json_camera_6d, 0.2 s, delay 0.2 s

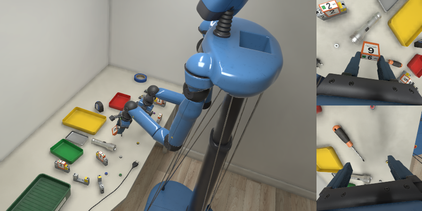R -122 75 1885, -41 73 55, 86 51 -4, 94. L -239 141 1759, -39 58 71, -21 -81 55, 45. Base. Camera 2158, 12 -79 -60
{"right": {"position": [-0.122, 0.075, 1.885], "rotation": [0.303, -0.456, 0.837, 0.862, 0.506, -0.036], "gripper": 0.094}, "left": {"position": [-0.239, 0.141, 1.759], "rotation": [-0.899, -0.064, -0.434, -0.209, -0.809, 0.550], "gripper": 0.045}, "base": [0.000, 0.000, 0.000]}

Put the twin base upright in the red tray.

{"right": {"position": [-0.121, 0.075, 1.884], "rotation": [0.303, -0.456, 0.837, 0.862, 0.506, -0.036], "gripper": 0.094}, "left": {"position": [-0.239, 0.141, 1.758], "rotation": [-0.898, -0.064, -0.435, -0.208, -0.809, 0.550], "gripper": 0.035}, "base": [0.000, -0.104, -0.039]}
